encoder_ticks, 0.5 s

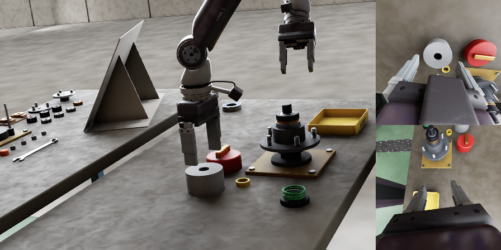R joints 5 30 27 109 66 44 21, 387 -77 187, -3 64 -77, 100 4 0, 60. L joints 15 58 18 66 0 37 -28, 540 314 89, 2 1 -100, -23 -97 -1, 94. Torso joints 774. Base. Camera 115 1550 520, 33 -90 -27, -94 -31 -12
2110,2391,2351,3286,2803,2548,2287,60,2214,2709,2249,2805,2047,2466,1734,94,774,0,0,2048

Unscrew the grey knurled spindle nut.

2110,2391,2351,3285,2803,2548,2287,60,2172,2508,2307,2990,2050,2428,1112,68,774,0,0,2048
